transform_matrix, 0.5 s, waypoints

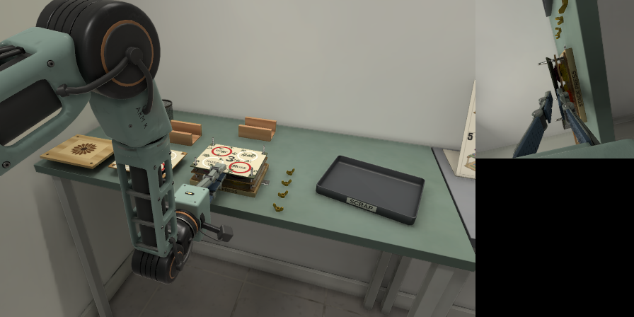R 681 -22 60, 99 11 0, 0 0 -100, 14. Base. Camera 118 -325 478, 79 35 -51, 42 -91 1
matrix: 0.111 -0.003 0.994 0.681 -0.994 -0.005 0.111 -0.022 0.004 -1.000 -0.003 0.060; gripper: 0.014
base: 0.000 0.000 0.000

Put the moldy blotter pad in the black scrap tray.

matrix: 0.112 -0.002 0.994 0.682 -0.994 -0.004 0.112 -0.022 0.004 -1.000 -0.003 0.063
